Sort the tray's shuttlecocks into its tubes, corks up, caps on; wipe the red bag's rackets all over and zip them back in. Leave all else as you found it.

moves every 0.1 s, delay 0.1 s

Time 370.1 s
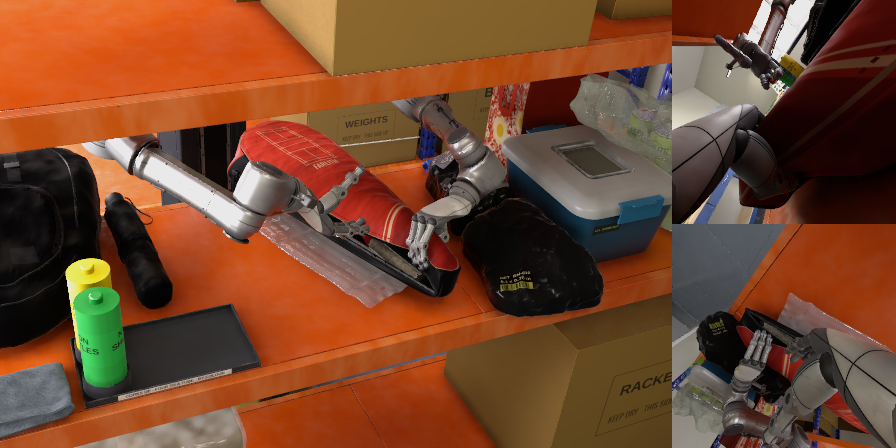C534 R523714592581490557508599506104t509490633i525616633m507612635r488621629e403687607 L557753599485588454577540550022t514478634i524440634m505441639r489432631e558714715

Lt502474494
Lt502474494
R500499502501500500500 Lt502476495i499507498m500515493
R502499502504502502500 Lt502476495i499506498r500501500
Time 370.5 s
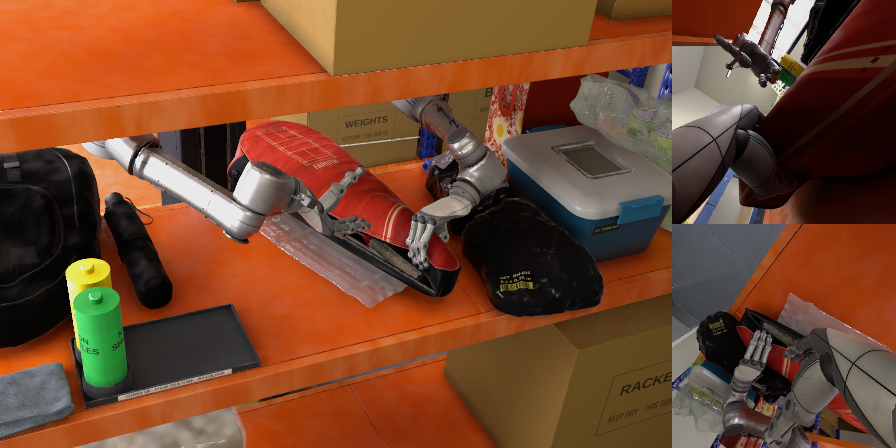C534 R523714592581490557508599506104t509490633i525611635m507613635r488614631e403687607 L557753599485588454577540550022t514479634i524440634m505441639r489433631e558714715

R504499503508505504500e505499499 Lt502477495m501514493
R506499503512508506500e506497500 Lt502477495i500506498e497498496
R508499504517511509500e507498500 Lt502477495
R509501504521514512500e507498500 Lt502478495i500505498
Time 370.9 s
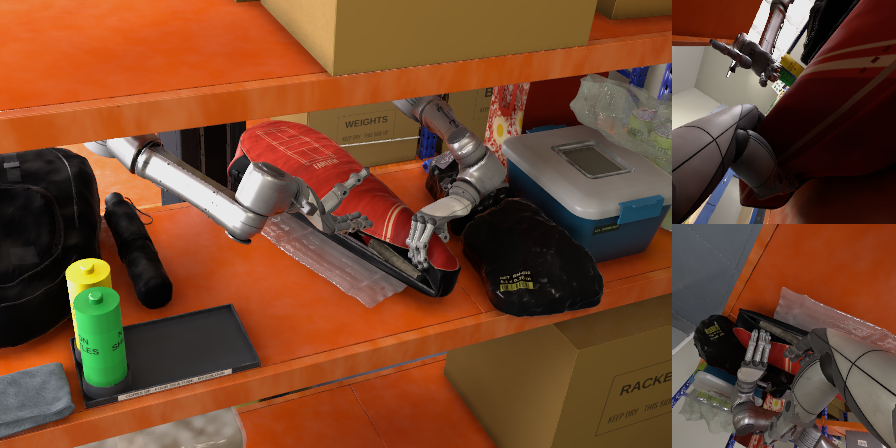C534 R525714592587488548503598520104t509490633i525611635m507613635r488614631e403686607 L557753599485587454577540550023t514479634i524439634m508441639r489432631e558713715

R509503505525516515500e506496500 Lt502478495
R509504505529518517500e508497500 Lt502477495e496498496
R509506505533519519500e507498499 Lt503473494i499508497m497515492r500503499
R508508507536520521500e509496500 L499501504t503470493i498510497m497516492e495497495
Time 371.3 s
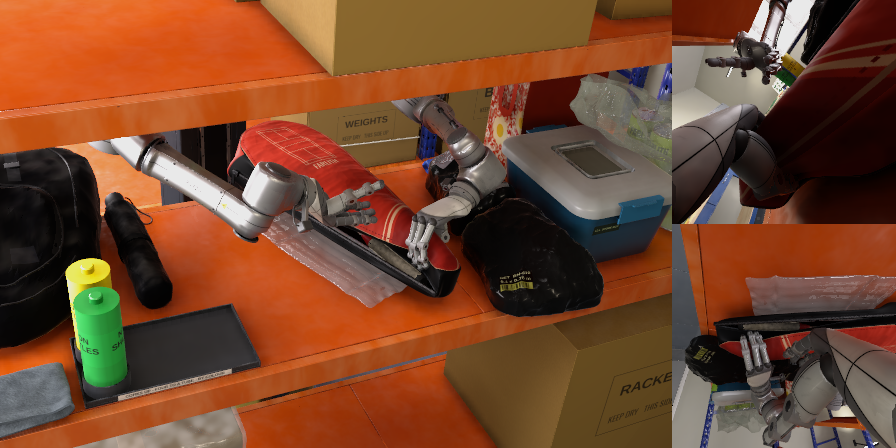C534 R529716592597493521493582557104t509490633i525611635m507613635r488614631e405684607 L557753599485587454577540550024t514480634i525439634m509441639r489432631e559714715

R507512508538521523500e509495500 Lt503469493
R505514509540522524500e508496500 Lt503470493
R503514510541522525500 Lt503473493i499508497
R500515512541522526500 Lt502476495i500506498m498515493
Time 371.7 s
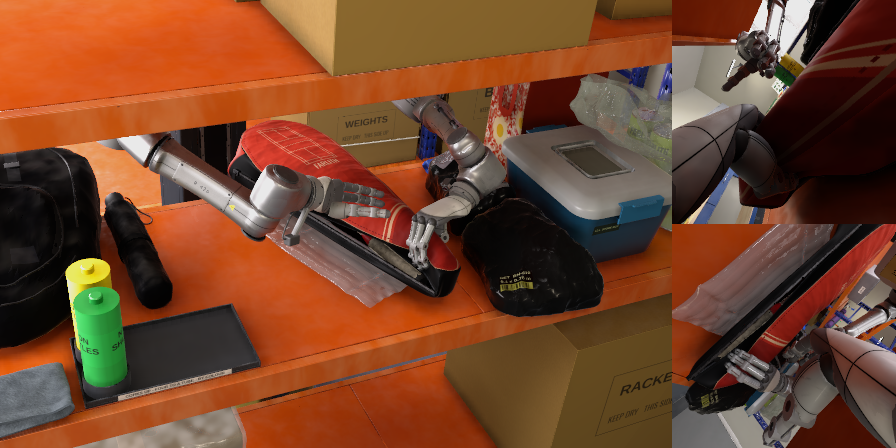C534 R532723594598521493499534594104t509490633i525611635m507613635r488614631e407681607 L557753599485588454577540550020t514478634i524440634m508441639r489433631e559714715

R499515513541521526500 Lt502479495i500505498m498514493r500502500
R498514514540521525500 Lt502480496i500504499m498513493
R497513514538520524500 Lt502482496i500503499r500502500
R496511514536519523500 Lt502482497m499513494
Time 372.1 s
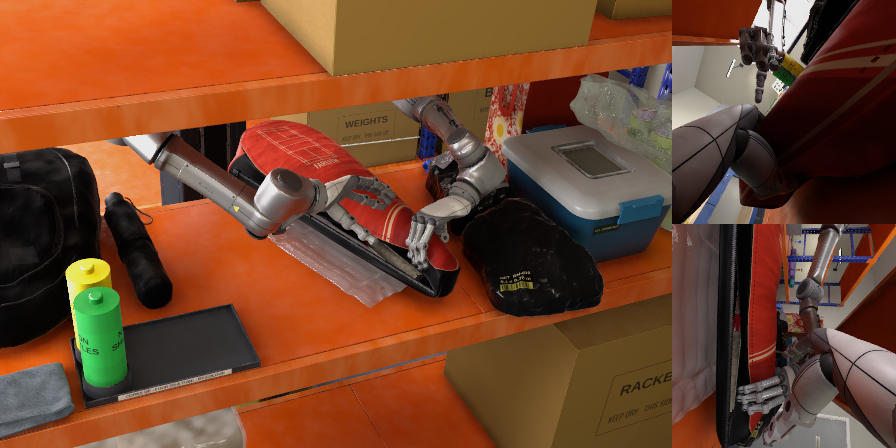C534 R531731599580559490528478594104t509490633i525611635m507613635r488614631e408679607 L557753599485588454577540550023t514479634i524439634m507441639r489432632e559713715

R496510512533517521500 Lt502480496r500503499
R497508511529515518500 Lt502475495i499508498m498515493r500504499
R497506510525513516500 Lt503471494i499510497m498516492
R498504508520511513500 Lt503469492i498511496m498517491
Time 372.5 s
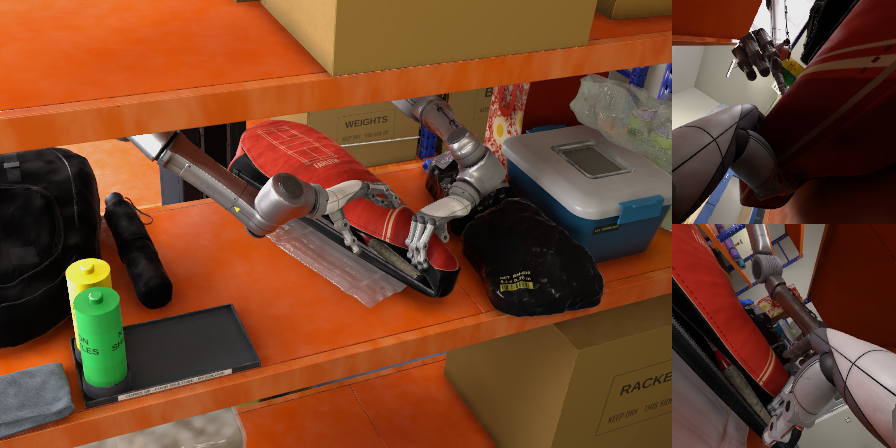C534 R529736604560580507558451565104t509490633i525611635m507613635r488614631e409676607 L557753599485588454577539550024t514480634i524438634m507441639r489432632e558713715

R498503506515509509500 Lt503470492r500504499
R498502505510506506500 Lt503473493i499508497m497515492
R499500503505503503500 Lt502475494i499507497
Lt502476495i499506498
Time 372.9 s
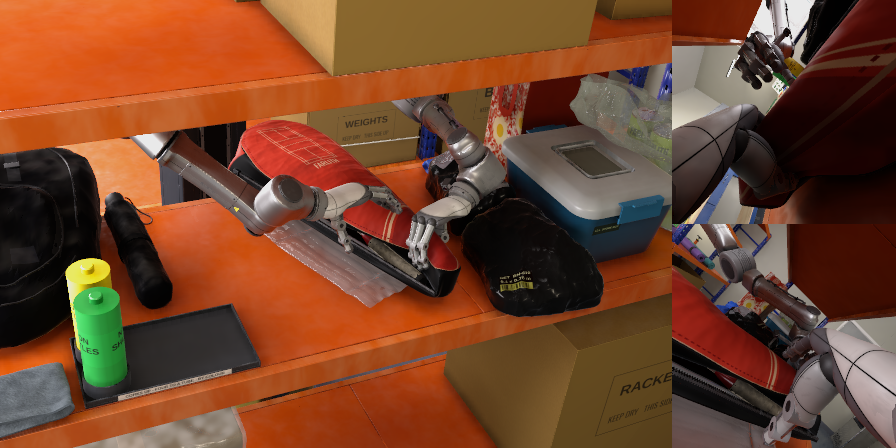C534 R528738606552584517570447547104t509490633i525611635m507613635r488614631e410675607 L557753599485588454577540550020t514477634i524440634m508441639r489434631e559714715

Lt502478495i499505498m498514493
Lt502479496i500504499
Lt502481496i500504499m498513493
R502501500499499500500t501507501i500498500m500497500r500496500 Lt502481497i500504499m497513494
R506505497499498501500t502510501i500495500m500493500r500493500 Lt502481497
R510508495498498502500t502512501i500492500m500490500r500490500 Lt502478496
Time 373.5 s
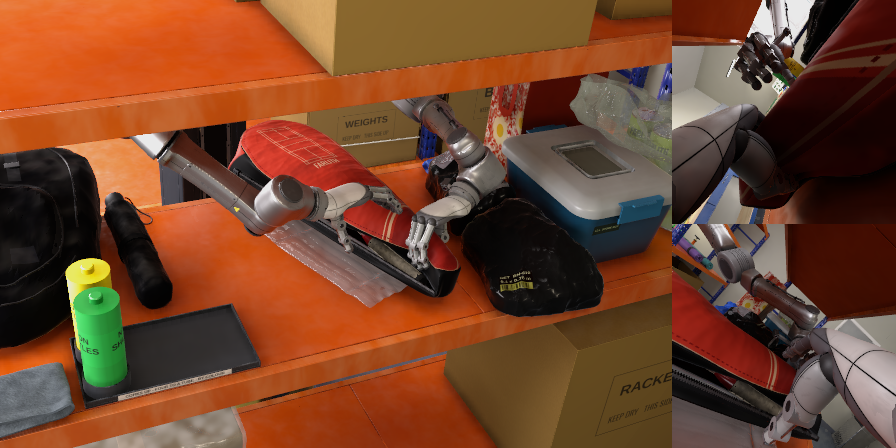C534 R528738606551584518570447547103t509492633i525610636m507612635r488613631e410675607 L557753599485588454577539550024t514480634i524439634m508441639r489433632e559714715

R511508495498498502500t502511500i500495499m500489500r500490500 Lt502476495i499506498m498514493
R508506496t502510500m500490500r500489500 Lt503475495i499507498
R504502499499500501500t502511500i500496499m500490500r500489500 Lt503473494i499508497m499515492
Rt502511500i500493499m500489500r500489500 Lt503470493i499510497m499516492r500504499
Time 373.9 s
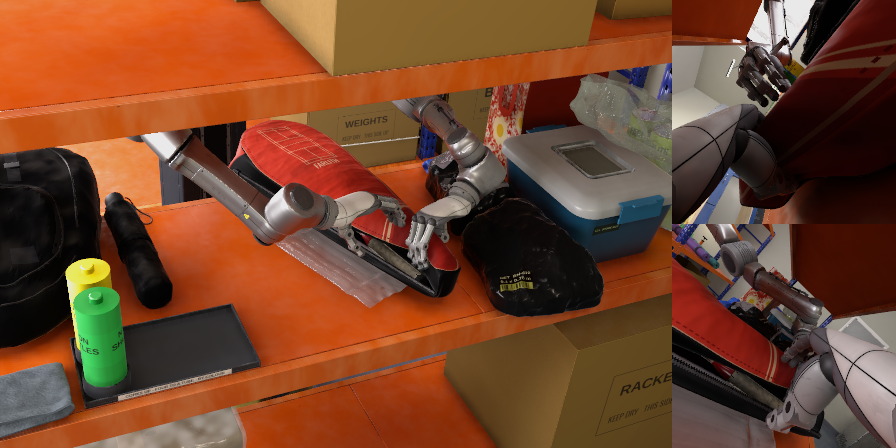C534 R532742603549585518570449550077t511506634i524601636m507599635r488600631e417677607 L557753599485588454577539550024t514480634i524439634m506441639r489433632e559713715

Rt502511500i500490499m500489500r500490500 Lt503470493
Rt502510500i500490500m500489500r500490500 Lt503471493i499509497
Rt501509500i500489500m500489500r500489500 Lt503473493i499507497r500504499
Rt501508500i500489500m500489500r500489500 Lt502475494m501514492
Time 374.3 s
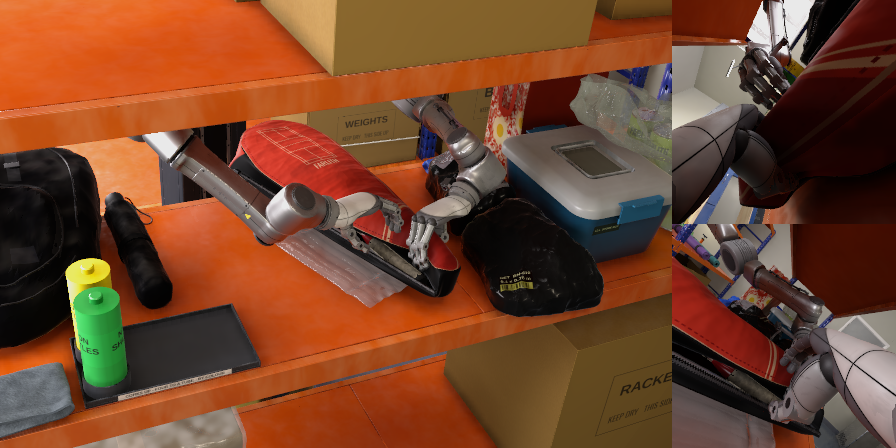C534 R532742603548586517571450550052t514520634i524590635m507586635r489586631e417676607 L557753599485588454577539550021t514478634i524441634m505441639r489434631e558713715

Rt501508500i500489500m500489500r500489500 Lt502477495i500505498m501514493r500503499
Rt501508500i500489500m500489500r500489500 Lt502477495
Rt501508500i500489500m500495500r500490500 Lt502478495i500505498
Rt501504500i500489500m500495500r500495500 Lt502480496i500505499m500513494
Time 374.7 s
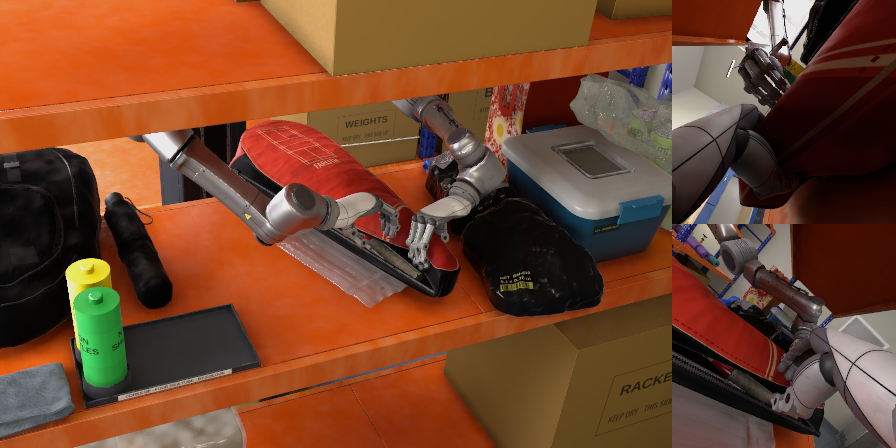C534 R532742603548586517571450550028t515529634i524576635m507571635r489572631e417676607 L557753599485588454577539550021t514478634i524440634m506441639r489434631e559713715

Ri500495500m500496500r500497500 Lt502480496i500504499
Rt500502500i500496500 Lt502480496
Rt500502499i500498499m500499499 Lt502480496
Rt501513496i499492497m500497498 Lt502480496
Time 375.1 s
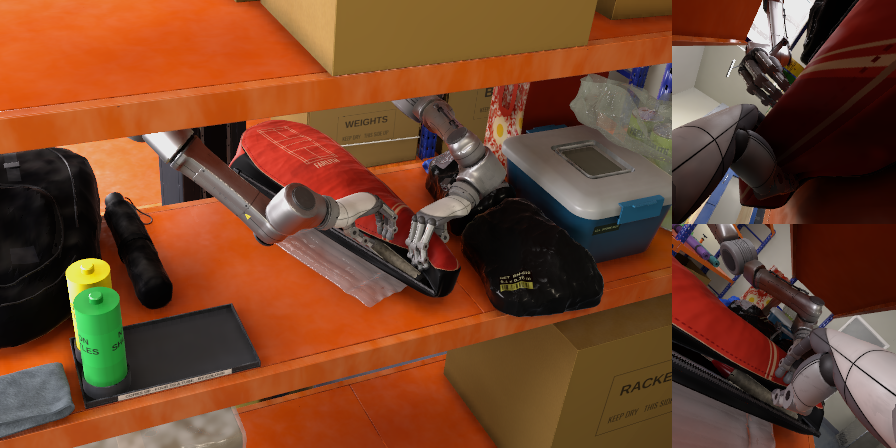C534 R532742603548586517571450550016t516534634i524567635m507566636r489566631e417676607 L557753599485588454577539550023t514479634i525438634m508441639r489434632e559713715

Rt500500501i500499500m500499500 Lt502477496i499507498m498514493
Rt500503500i500499500m500499500 Lt503474494i499508497m498515492
Rt500511496i500495498m500496499 Lt503472494i499509497
R501501502t500499500i501502500m500501500 Lt503473494
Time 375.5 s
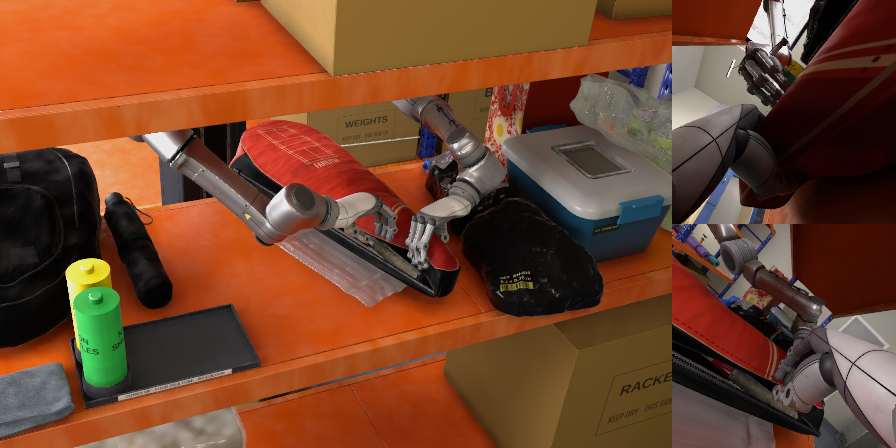C534 R532742603548586517571450550009t517538634i524563634m507564635r489566631e417676607 L557753599485588454577539550023t514480634i524439634m507441639r489434632e559713715

R503506503t499494502i501504502m500502501 Lt503472493m498515492r500504499
R505510504 Lt503473494
R505511504 Lt502475494
R505510503 Lt502476495i499506498m499514493
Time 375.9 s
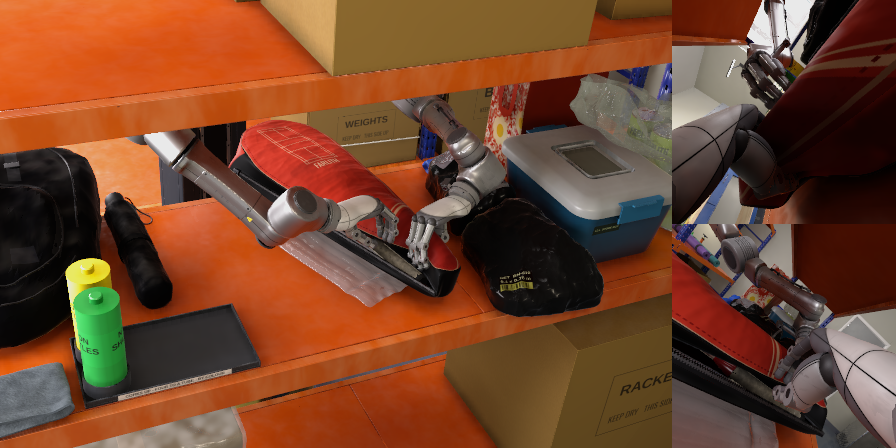C534 R533744604548586517571450550012t516537634i525565636m507565635r489566631e418678607 L557753599485588454577540550021t514478634i525440634m507441639r489434632e559714715

R505509504 Lt502477495i499505498
R504507504 Lt502479496r500503499
Lt502479496i499504498m497513493
Lt502479496i499504499
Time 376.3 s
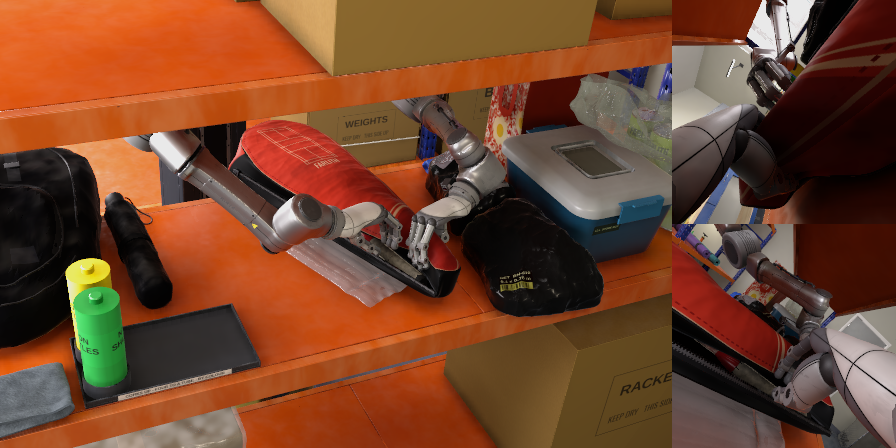C534 R535748604548586517571450550013t516536634i525565636m507565635r489566631e420681607 L557753599485588454577539550022t514479634i524440634m509441639r489434632e559714715

Lt502478496
Ri500501500 Lt502475495i499507498m500514493
R501502502 Lt503474494m500515493
R501505501502499501500 Lt503474494
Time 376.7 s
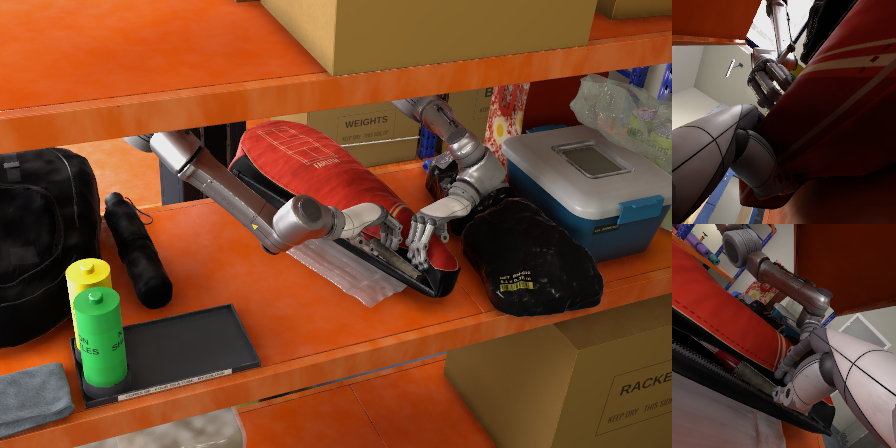C534 R535749604549586517571450550012t516536634i525564635m507565635r489566631e421681607 L557753599485588454577539550024t514480634i524438634m507441639r489434632e559713715

R502507501503499502500 Lt502475495m498514493
R503508501502499502500 Lt502475495
R503508503501500502500t499497501i500502501 Lt502475495
R503508503 Lt502475495
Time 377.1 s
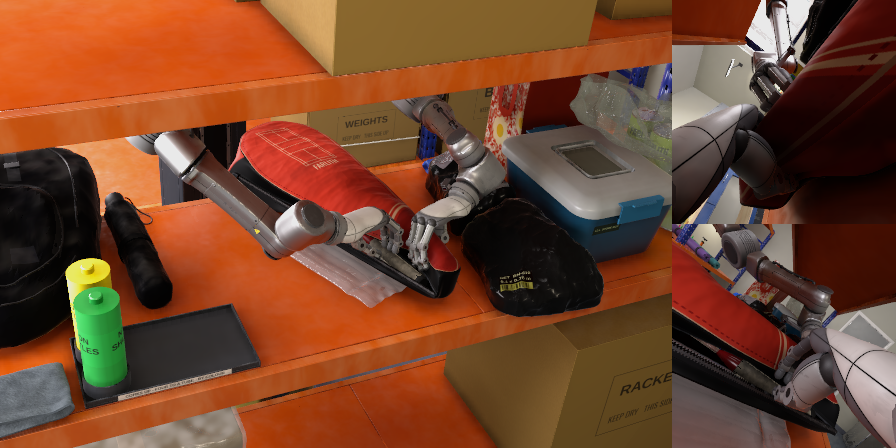C534 R536751604547586520571450550010t517538634i525564635m507565635r489566631e423683607 L557754599485588454577539550022t514479634i524440634m508441639r489434632e558714715

R502506504t499495501i500503501 Lt502476495
R501504503500500500500t499494501 Lt502476495
Rt499493501i501504500 Lt502476495i500505498
Rt498492501 Lt502476495
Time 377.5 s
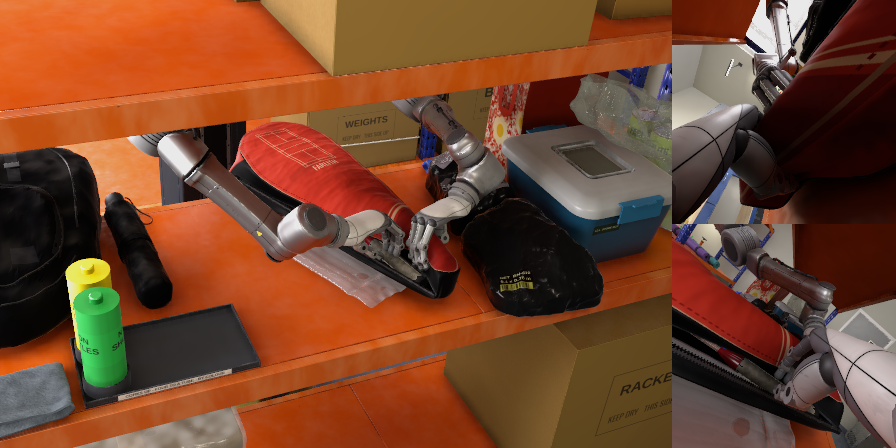C534 R537753605546586521571450549008t517540634i524564635m507565635r489566631e424684607 L557754599486588454577539550022t514480634i524440634m508441639r489433632e559714715

R501502502t498491502i501504501 Lt502476495
R502502503t498487502i501507501m500504500r500503500 Lt502475495
R503503503t497482501i501512501m499508500r500506500 Lt502475495r499505498
R504504504t496478501i501517501m499513500r500509500e508503501 Lt502475494i499506498
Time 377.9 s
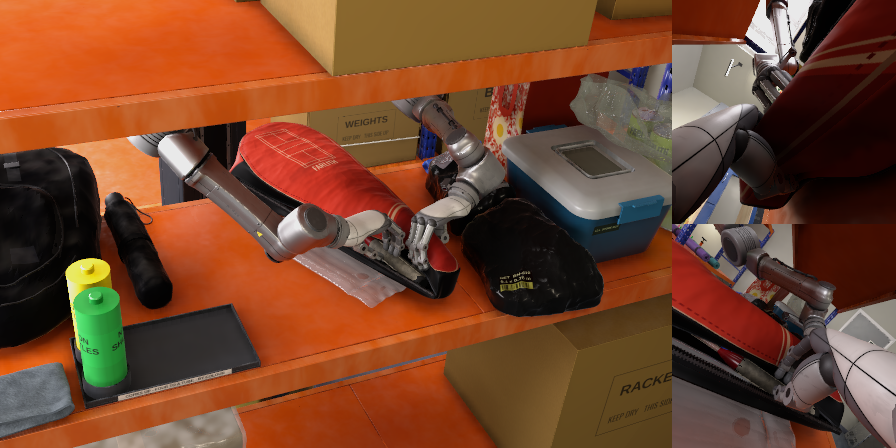C534 R537753605546586521571450549011t517538634i525565635m507565635r489566631e424684607 L557754599486588454577539550022t514480634i524440633m508441639r489433632e558714715

R505505505t496474500i500521501m499517500r500511500e509503501 Lt502475495
R505505505t495470500i500523500m500518500r500510500 Lt502475495r500505498
R505506506t495471499i500521499m500516500r500508500 Lt503474495
R505507506t495470499i500518499m500513500r500507500 Lt502475495i500503499
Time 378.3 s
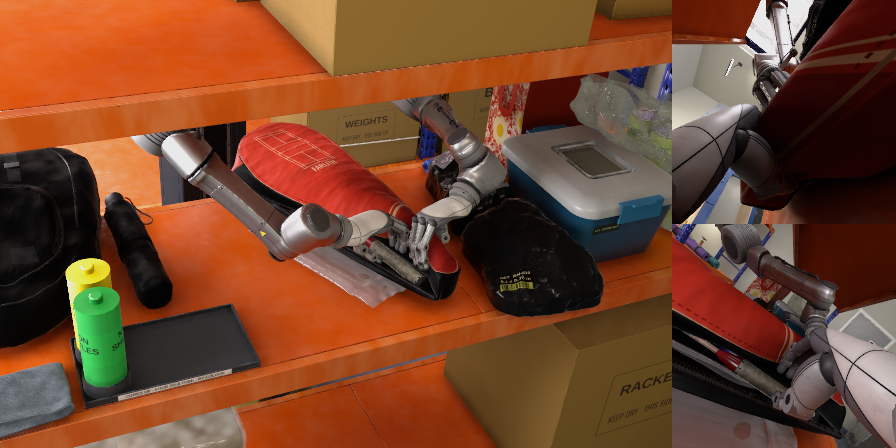C534 R538753606546586521571450549032t515530632i524577635m506578634r489577631e426684607 L557754599485588455577539550022t514480634i524442633m508442639r489432632e558713714

R506508506t495470500i501516500m501511501r499507500 Lt502476495
R506509507t495470500i501514501 Lt502476495
R507510507t495470500m501509502r498507501 Lt502477496i500501500m498512494
R507510507t495471500i501512501 Lt502476496
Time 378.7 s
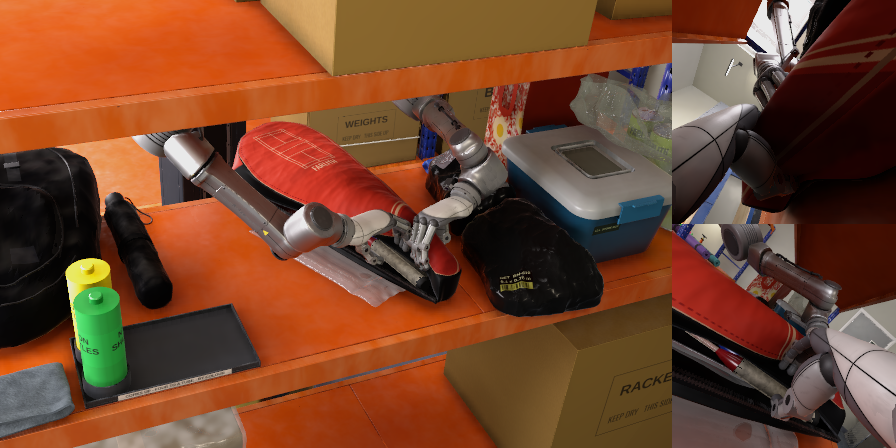C534 R540754607546587520572451549042t515525632i524583634m506583634r490579631e427684607 L558754600484588456577539550022t513482634i524444633m508443639r489431633e558712714

R507511507i502511501m501507502r498507501 Lt503474495
R506512507i502510501m502507502r498507500 Lt503474495
R506513507t496475500i502510501m502506502r497507500 Lt503475496
Rt496477500i502509501r497508500 Lt503475496
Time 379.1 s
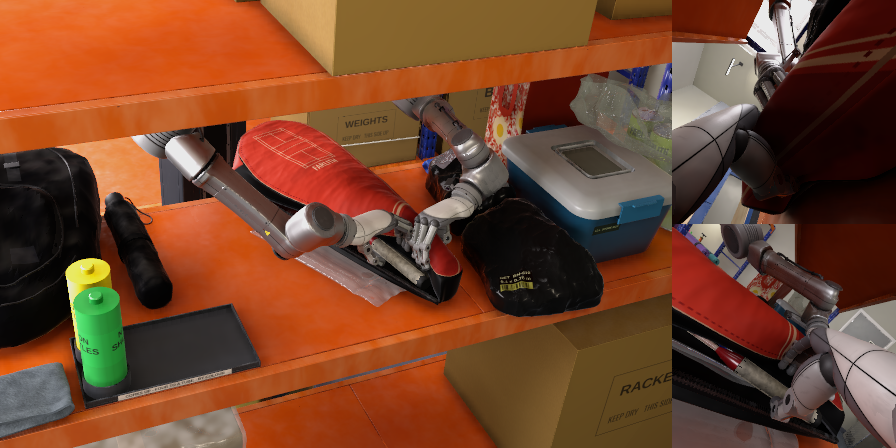C534 R541754608547586519572450549044t514523633i525584635m506583635r490580631e427685607 L558754600483588456577539551022t513483635i524445633m507443639r489431633e558712714

R505514507t497479500 Lt503476496i500499500
Rt497480499m502505500r496509501 Lt503476496
Rt497480499i501508500 Lt502476496
Rt497481499m502504500 Lt503476496
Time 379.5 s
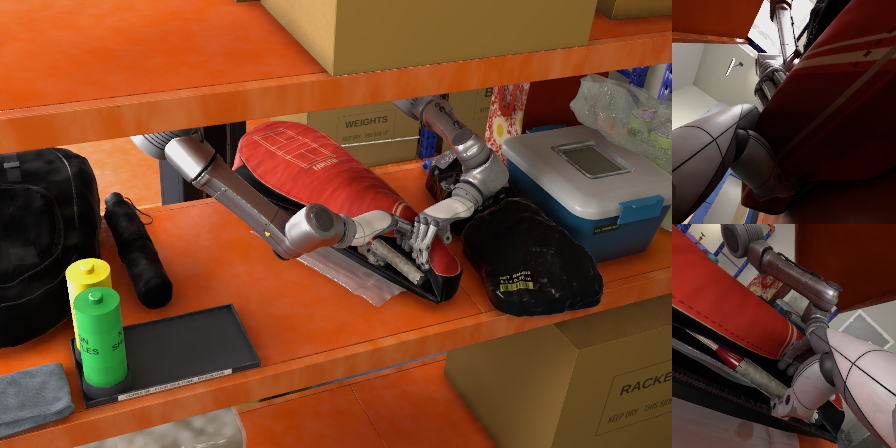C534 R541755608548586519571450549042t515525633i525583636m506583636r490581631e427686607 L558755600483588456577540550023t513483635i523445633m507443639r489432633e558712714

Rr496508500 Lt503475496
Rt497481501i501508501 Lt503475496
Rt497481501i501507501 Lt503474496
Rm502504501 Lt503475496
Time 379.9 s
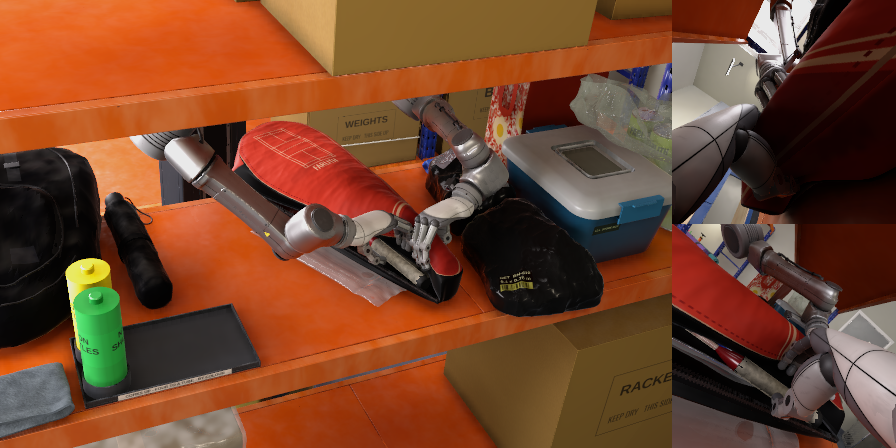C534 R541755608548586519571450549039t515528631i525583636m506582635r489582631e427686607 L558754600483588456577540551023t513483635i523445633m507443639r489432633e558712714

Rr496507500 Lt503475496
Ri501507500 Lt503475496
R504512507500499503500i501506500 Lt503475496
R502511510497500503500m501504501 Lt503475496
R500511512495501504500 Lt503475496
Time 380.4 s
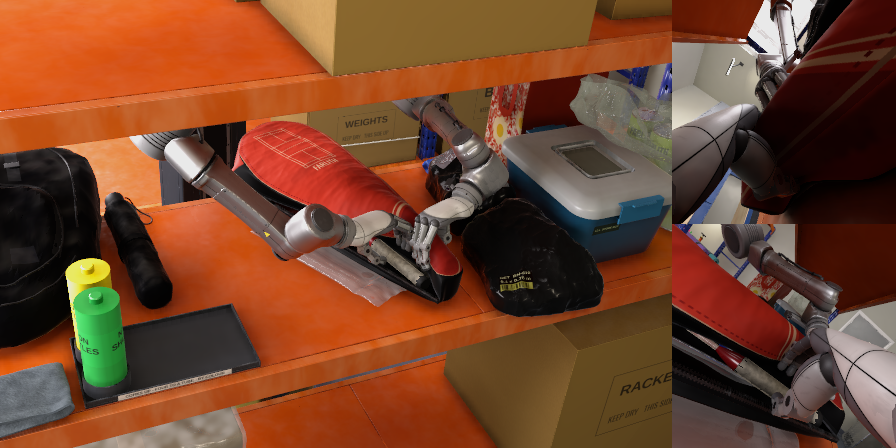C534 R541755608548586518571450549038t515528631i525582636m507581635r489582631e427686607 L558754600483588456577540551023t513483635i523444633m507443639r489432633e558712714

R499511514494501505500 Lt503475496
R499512514495500506500r498505500 Lt503474495i500501499
R501514514496499507500i503507500 Lt503473495m499512493
R502515513496498507500m502507501r499503500 Lt503472494i500502499
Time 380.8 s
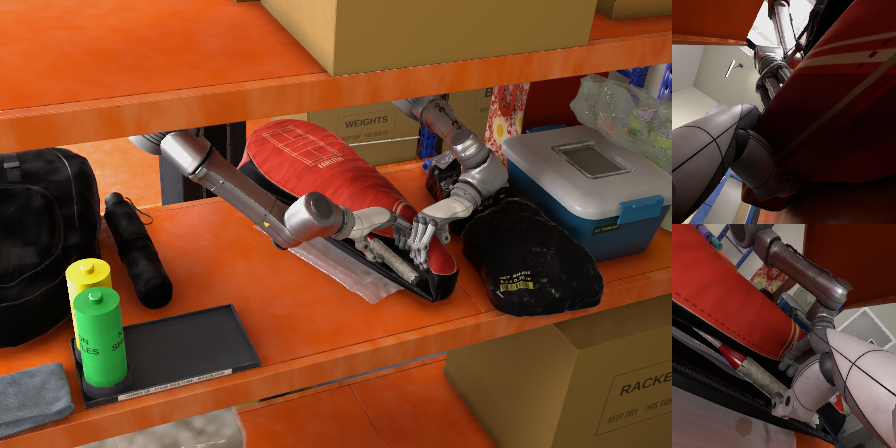C534 R540755609544589509575457551037t515528631i523582636m506580636r486585631e424682607 L557754600483588456577540550023t513483634i524443633m507443639r490432633e558713714

R502516513497498507500i504506500r499502500 Lt503469493i500504498m499514492
R501514511497498506500r501501500 Lt503468492r499508497
Ri504508501r502501500 Lt503468492r499507497
Rm501509501r502500500 Lt503470493i499503499
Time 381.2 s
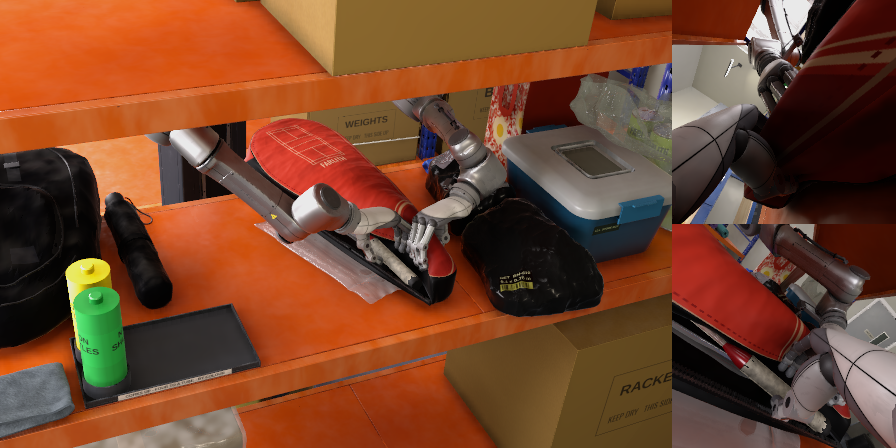C534 R540757611536593504579467552039t515524631i524580635m507578635r486585631e428678608 L557755600484588455578539550020t513481634i524445632m508443638r489431633e558713715

R500510508i505509501m501510500r502500500 Lt503471494
Rm501511500 Lt503473494i499502499m498513493r500505498
Rt498485501r501500501 Lt502474495i500501500m498512494
Rt498485500m501513501r501499501 Lt502477496i500500499r500505498
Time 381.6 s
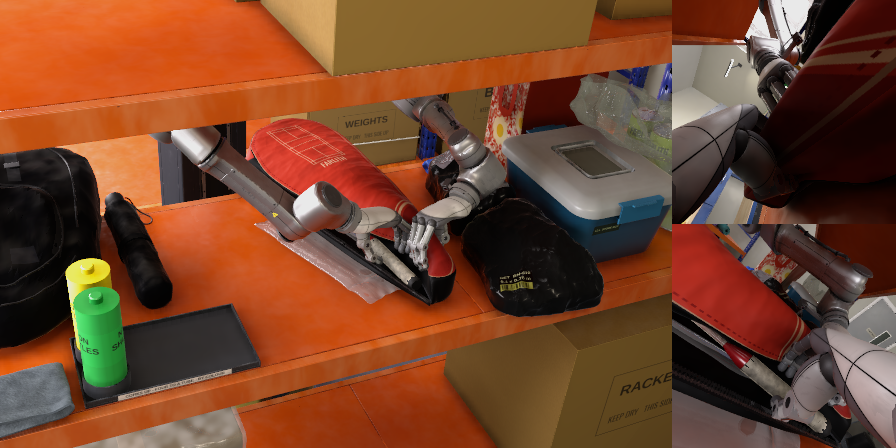C534 R540757611536593504579468552039t514524631i524580635m507578634r488584631e429677608 L557754600485588455578539550020t514480634i524444632m508443638r489431632e558713715

Rt498486500i505509501 Lt502478496i500499500m497511494r500505498
Ri505510501m501514502r501499500 Lt502478496r499504498
Rt498487501m501515502 Lt502477496
Lt503472495i500503499m499514493
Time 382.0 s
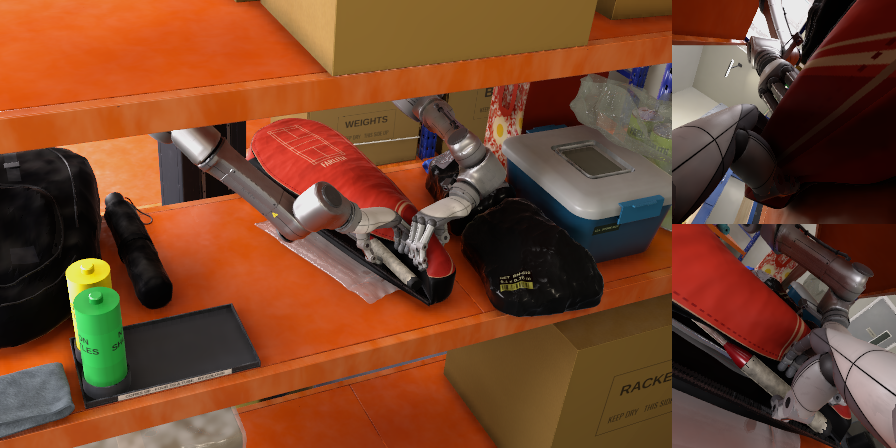C534 R540758611535593504579468552038t515525631i524580635m507578634r489582632e429677608 L557754600484588455578539550024t513483634i524442633m507442639r489431632e558713715

Rm501515501 Lt504466493i499506498m499515492
Rt498486501i505509500m501516501r499500499 Lt504464491i499507497m499516491
Rt497485501 Lt504466492
Lt503469492i500504498m500514492r500504499
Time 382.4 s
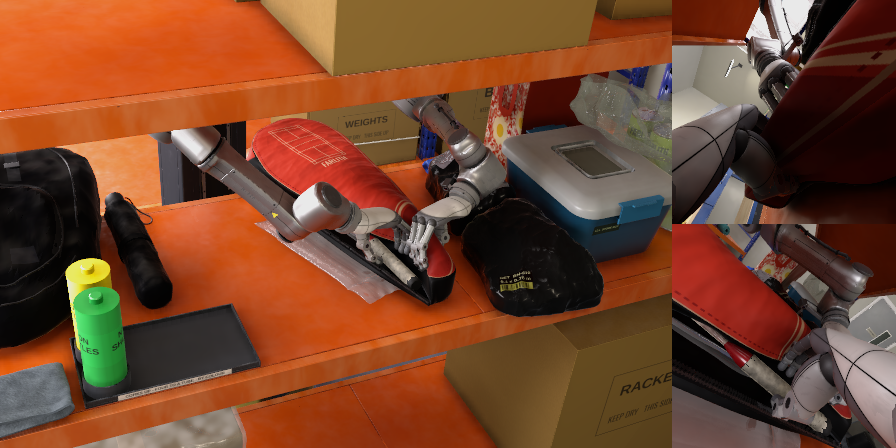C534 R540758611535593504579468552039t515525631i525581636m507579635r489582632e429677608 L557754600484588455578539550021t513481634i523444632m506443639r489431631e558713715

Rm501516501 Lt503470493i500503499
Ri506509501 Lt503472494i500502500m499513493r500503499
Rt497484501 Lt502474495i499501500
Lt502476496i499500500m497512494
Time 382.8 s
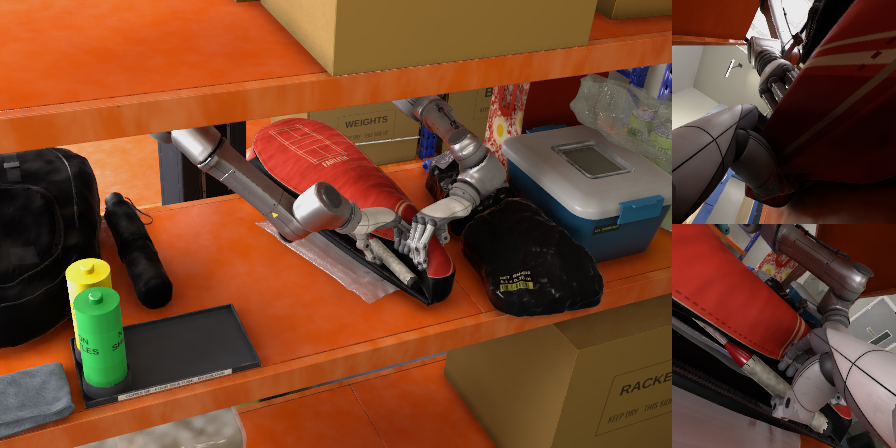C534 R540758611535593504579468552040t515525631i525581635m507580635r488582631e429677608 L557754600484588455577539550020t514480634i524445632m509443639r489431632e558713715

Rm501516501 Lt502479496i500499500m497511494r500503499
Ri505508500 Lt502480497i501498500m498511494
Ri504508500m501517501 Lt502480497r500503499
Lt502478497
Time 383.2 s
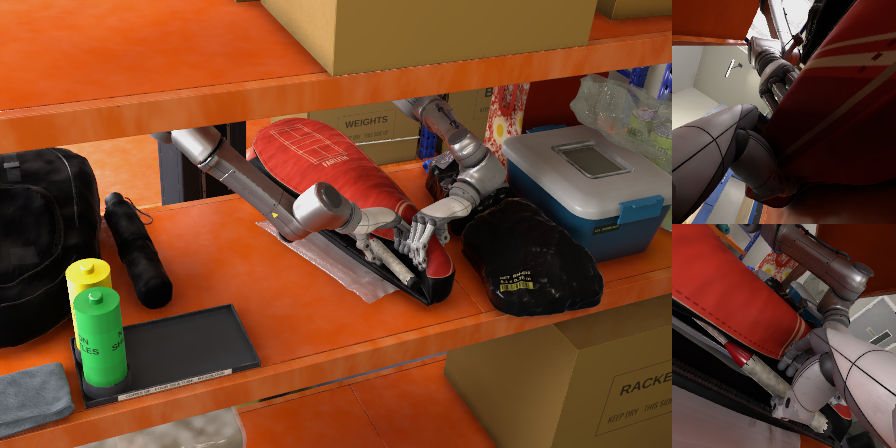C534 R540758611535594504579468552040t515525632i526581635m507580635r488582631e429677608 L557754600484588455577539550025t513483634i524442633m507441639r489430632e558713715

Rt497484502i504509501 Lt503470494i499504498m498514492r499504499
Lt504465492i499507497m497516491r499505498
Lt504463491i499508497m497517491
Rt497484501i503509501 Lt504462490i499508497m499517491r500505498
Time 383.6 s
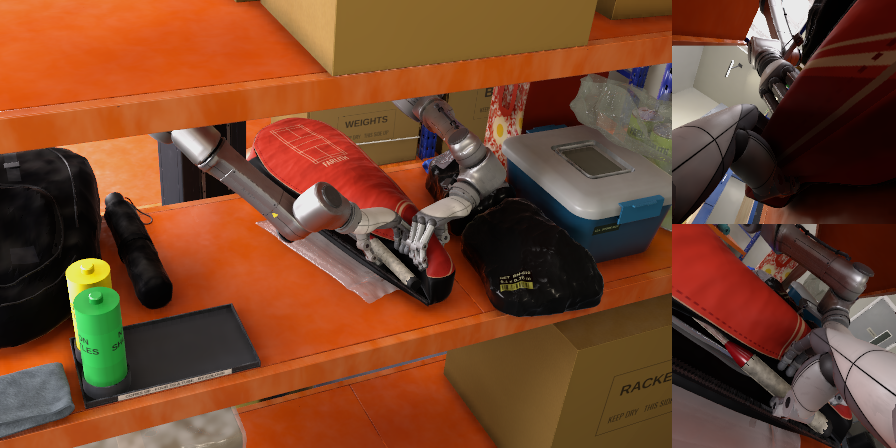C534 R540758611535594504579468552041t514523633i526581636m506580635r488582631e429677608 L557754600484588455577539550022t513482634i524444632m505442639r489430631e558713715

Rm501517501 Lt504462489r500504499
Rt497483500 Lt504464490i499505498
Rt497483500 Lt503469492i499503499m496513493r500503499
Ri503509500 Lt503473494i499500500m496512494
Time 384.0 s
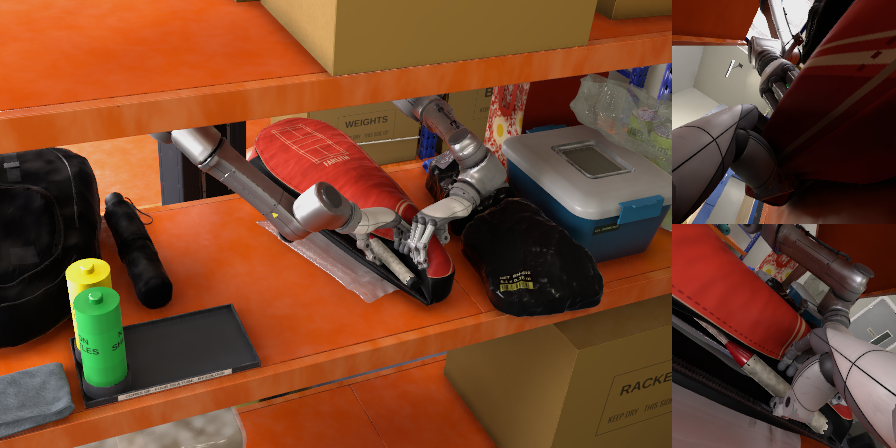C534 R540758611535594504579468552042t514523633i525581636m506581635r488582631e429677608 L557754600484588455577539550018t514479634i524446632m510444638r489431631e558713715

Rt499495501i501499500m501504501r500498500 Lt502479496i500498501m496510495r499502500
R501510507t500501501i500495500m500497501r500496500 Lt502482497i500497501m496510495r499501500
R501512507t500502501m500496500 Lt502485498i501497501m497510495
R501513507t501512498i500494499m500499500r500494500 Lt502484498r500503499
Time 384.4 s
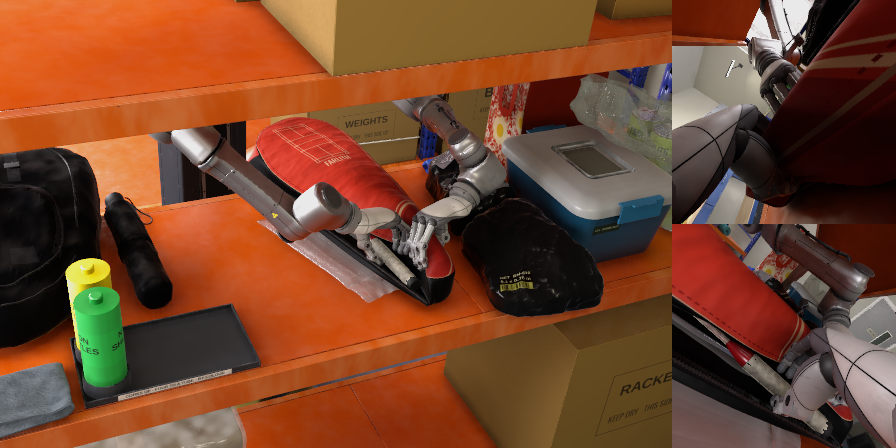C534 R540758611535593504579468552031t515527634i524574635m506574635r488579631e429677608 L557754600484588455577539549025t513483634i524442633m507441640r489429632e558713715

R501512506t500498500i501503500m501503501r500498500 Lt502478497i500501500m499512494
Rt499495501i501505501m501505502r500499501 Lt503470495i499504499m499514493r500504499
Rt499493501i502507501m502506502 Lt504461491i498509496m499517491r500505498
Rt499493501i502507502m502506502 Lt505459490i499509496m499518491
